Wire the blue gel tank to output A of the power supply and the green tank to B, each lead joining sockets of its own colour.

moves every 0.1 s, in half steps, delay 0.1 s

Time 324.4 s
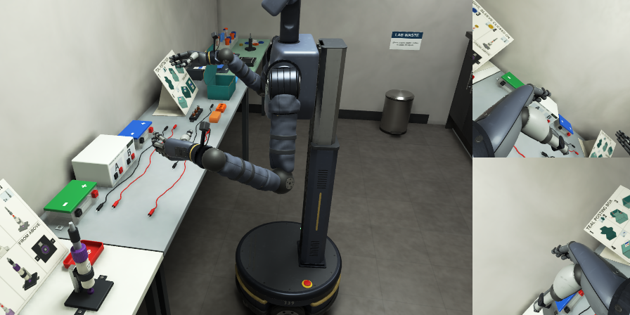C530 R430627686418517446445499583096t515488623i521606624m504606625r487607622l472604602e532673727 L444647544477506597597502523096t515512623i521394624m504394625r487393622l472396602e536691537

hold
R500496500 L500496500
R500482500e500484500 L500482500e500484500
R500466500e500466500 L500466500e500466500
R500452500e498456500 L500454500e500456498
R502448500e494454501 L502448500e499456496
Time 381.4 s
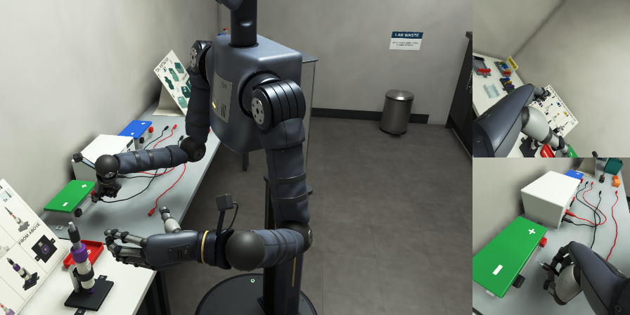C530 R373708529456589484510523597000t519537605i518558608m507546562r490544556l478542551e457669556 L450624400433506574574502568096t515512623i521394624m504394625r487393622l472396602e534668439

R491530464498510500500e471490479
R493522481e477492493
R497512493e488496498
hold
hold
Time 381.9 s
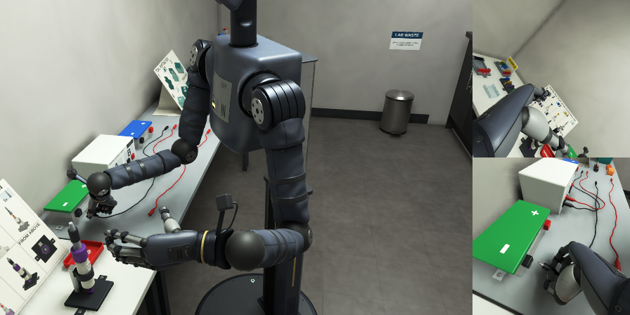C530 R371715520455588486518524596000t519537605i518558608m507546562r490544556l478542551e452667549 L450624400433506574574502567096t515512623i521394624m504394625r487393622l472396602e534668439

hold
R500500500
hold
hold
R500500500500502500500
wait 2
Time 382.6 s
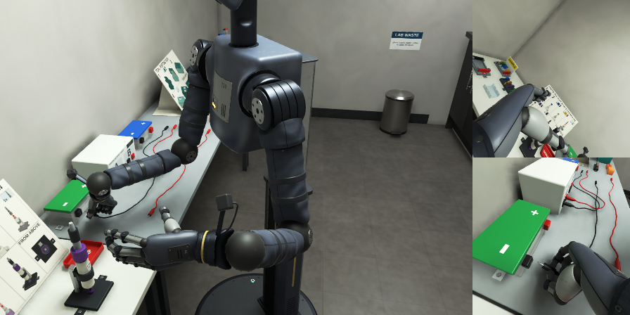C530 R371716520455588486518524595000t519537605i518558608m507546562r490544556l478542551e452667549 L450624400433506574574502567096t515512623i521394624m504394625r487393622l472396602e534668439

R500500500499498496500
R498500502499494492500
R494498501498492488500
R492500501497488481500
R492498499497488479500
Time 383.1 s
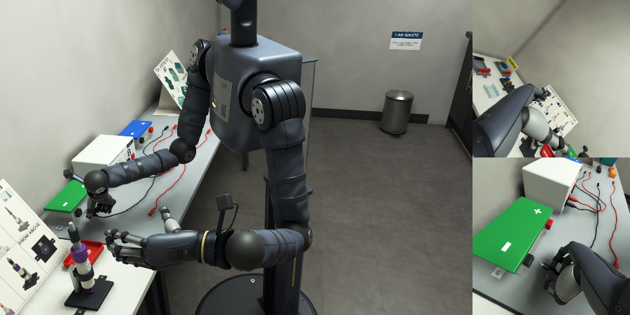C530 R370716520462591483516524596000t519537605i518558608m507546562r490544556l478542551e450666549 L450624400433506574574502567096t515512623i521394624m504394625r487393622l472396602e534668439

R492498499496490483500
R492498501498494490500
R490500502499496494500t502524482i506476480
R488500502
R485500504
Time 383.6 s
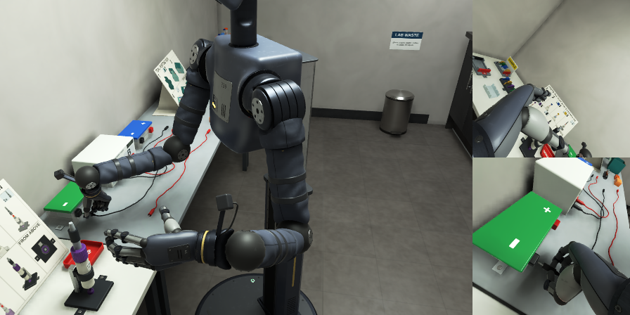C530 R368716520474594479512524596000t519537605i518558608m507546562r490544556l478542551e445664549 L450624400433506574574502567096t515512623i521394624m504394625r487393622l472396602e534668439

R490500502t501522485i505477482
R494500501t501518489i505480486l500500499
Rt501520487i505479484l501500500
Rt502523484i505477481
Rt503524483i506476480
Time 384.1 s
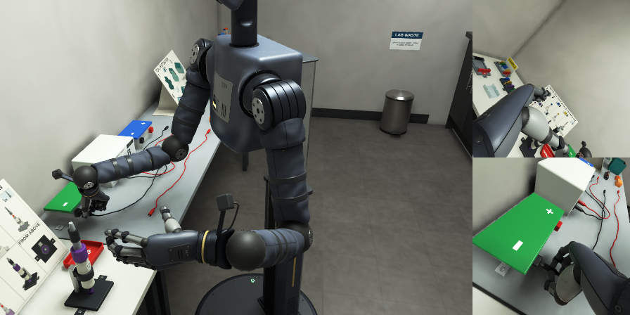C530 R367716520474594479512524596000t518537605i518558608m507546562r490544556l478542551e444664549 L450624400433506574574502567096t515512623i521394624m504394625r487393622l472396602e534668439

R492500501
R488500500
R484498500
R482498497
R480498497
